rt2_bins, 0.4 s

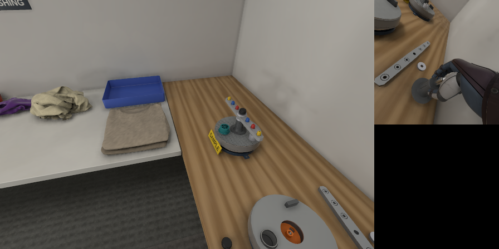R 492 -402 85, 0 0 -100, 82 57 0, 24, tips 13 21 104, 20 57 105, 6 57 105, -8 35 48, -18 35 43. Base. Camera 124 41 541, 66 41 -63, 52 -85 0

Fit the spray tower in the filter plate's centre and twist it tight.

0 128 128 159 128 128 128 226 128 128 128 128 128 128 128 128 128 127 129 127 128 128 128 128 128 128
